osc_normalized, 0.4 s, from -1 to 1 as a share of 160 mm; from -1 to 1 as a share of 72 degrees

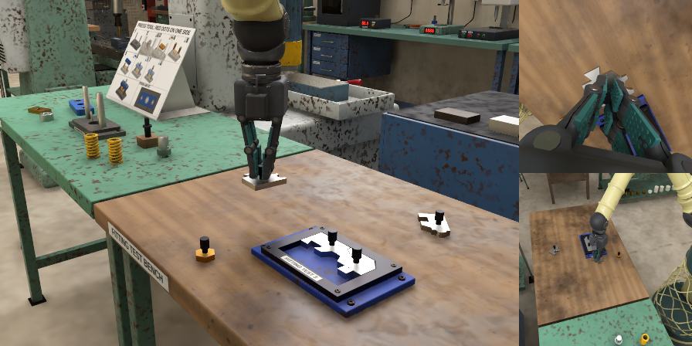R 672 -336 108, 0 0 -100, 46 -89 0, 9. Camera 11 -863 406, 73 59 -35, 63 -78 -1

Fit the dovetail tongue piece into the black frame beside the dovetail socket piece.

[-0.150, -0.255, 0.002, -0.003, -0.006, -0.440, 1.00]
